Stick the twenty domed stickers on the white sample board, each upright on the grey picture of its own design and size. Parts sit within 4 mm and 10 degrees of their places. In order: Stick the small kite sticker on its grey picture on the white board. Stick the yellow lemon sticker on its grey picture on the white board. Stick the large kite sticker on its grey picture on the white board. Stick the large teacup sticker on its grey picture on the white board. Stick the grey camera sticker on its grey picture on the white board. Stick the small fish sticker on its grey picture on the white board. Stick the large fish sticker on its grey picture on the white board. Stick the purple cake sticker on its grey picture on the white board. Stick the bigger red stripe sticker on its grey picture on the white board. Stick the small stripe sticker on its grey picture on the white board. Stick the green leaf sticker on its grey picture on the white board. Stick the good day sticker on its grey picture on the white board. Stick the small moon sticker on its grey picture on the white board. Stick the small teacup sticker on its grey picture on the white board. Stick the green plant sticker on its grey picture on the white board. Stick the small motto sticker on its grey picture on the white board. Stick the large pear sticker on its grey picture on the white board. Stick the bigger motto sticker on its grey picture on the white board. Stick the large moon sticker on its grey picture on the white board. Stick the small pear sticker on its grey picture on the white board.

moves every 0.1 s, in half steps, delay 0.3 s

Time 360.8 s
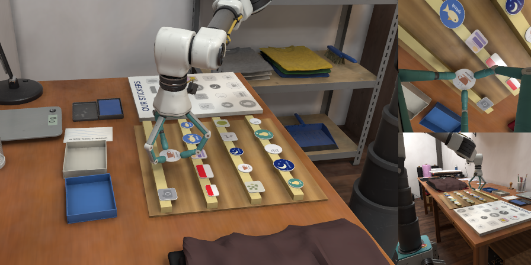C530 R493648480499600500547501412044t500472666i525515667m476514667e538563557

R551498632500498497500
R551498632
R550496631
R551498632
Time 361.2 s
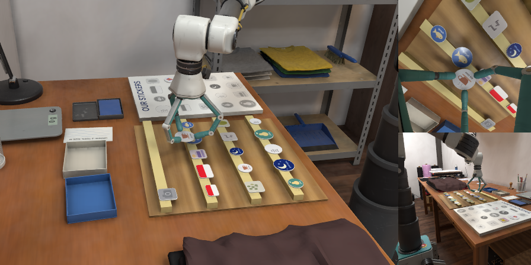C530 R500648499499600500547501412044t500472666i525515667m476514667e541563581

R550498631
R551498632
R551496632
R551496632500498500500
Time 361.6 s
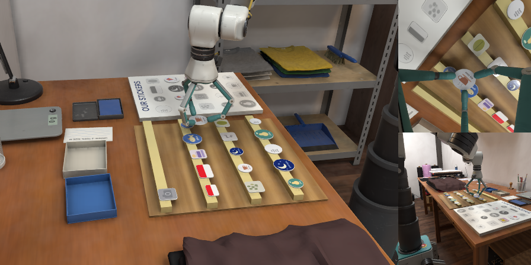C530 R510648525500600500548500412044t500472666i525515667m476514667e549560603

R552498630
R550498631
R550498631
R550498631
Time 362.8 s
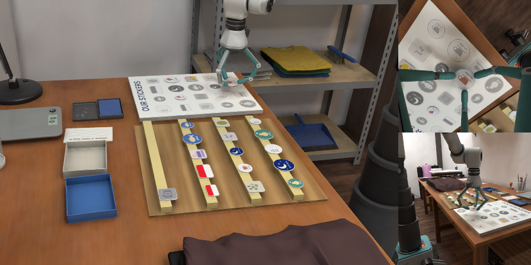C530 R534649593500600500549499413044t500472666i525515667m476514667e587528647

R510528519
R505520507
hold
R503506500
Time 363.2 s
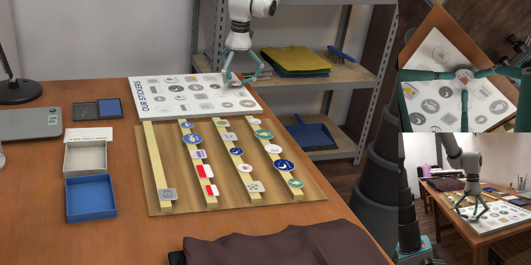C530 R538654604500600500549500413044t500472666i525515667m476514667e592522649

hold
hold
Rt500507497i490495496m509495496
Rt500503499i497498499m503498499
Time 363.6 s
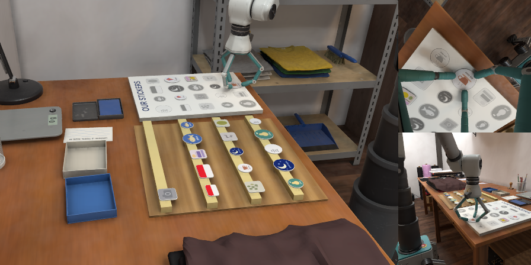C530 R538657605500600500549500413044t500472666i525515667m476514667e592523649

Rt500499500i501500500m499500500
Rt500499501
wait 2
R503492497
R502482494
R499468486t500499501
R493454474t500500499m499501500
R487450447t500499500
R479454422i500501501m499501501
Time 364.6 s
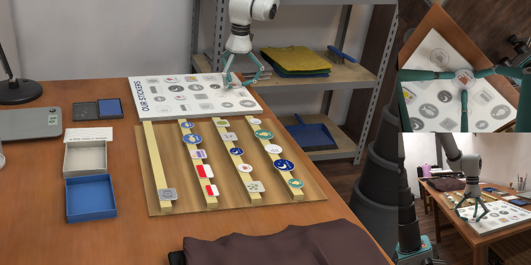C530 R538656605500600500549500413045t500471667i526515667m475514667e592523649

R471468395
R466482379
R465492368500502500500e430574459
R464496365
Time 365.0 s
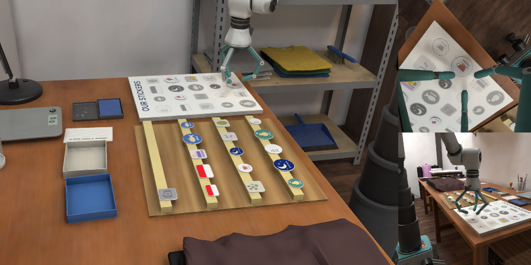C530 R536649597500600500549500413047t500470667i526515667m474515667e591523649

R461496366
R463498367
R463498367
R463496367
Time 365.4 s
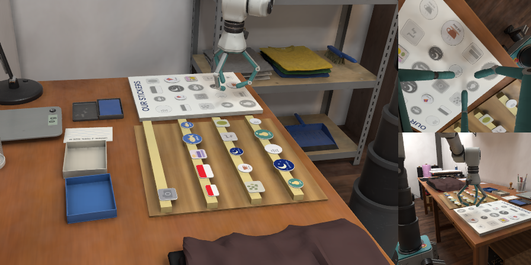C530 R530647577500600500549500413047t500470667i526516668m474515668e580535643

R464496365
R463496364
R464498365e431548402
R463496367500502500500
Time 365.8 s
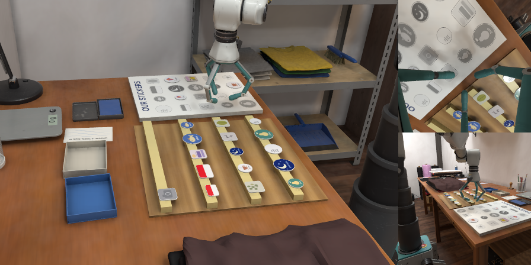C530 R523647554500600500549500413047t500470667i526516668m474515668e567549630

R463498367
R463498367
R463498367
R464496365
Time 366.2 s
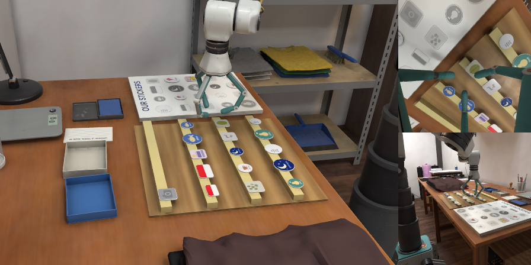C530 R517647531500600500548500412047t500470667i526516668m474515668e554558613

R463496367
R464496365
R463498367499502502500
R465498368
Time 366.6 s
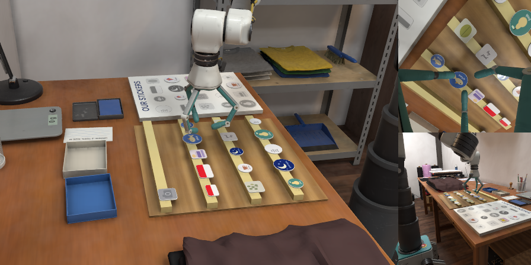C530 R510647509501600501548500412047t500470667i526516668m474515668e545563592

R465498368
R465496368
R463498367e495480354
R465500368
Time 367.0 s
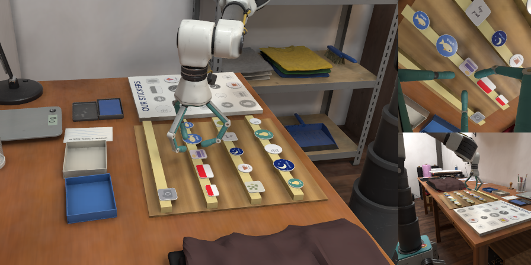C530 R504647489501600500547500412047t500470667i526516668m474515668e540565569

R469506382
R474514400
R481520432
R489522457
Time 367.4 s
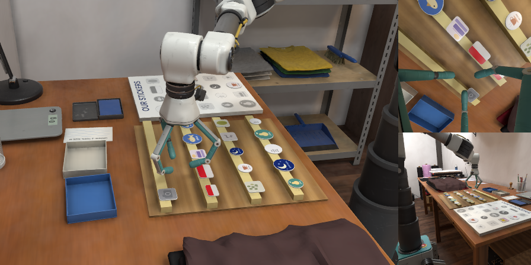C530 R498647466501600500547500412047t500470667i526516668m474515668e539563544

R495518481
R499510492
R501504498
hold
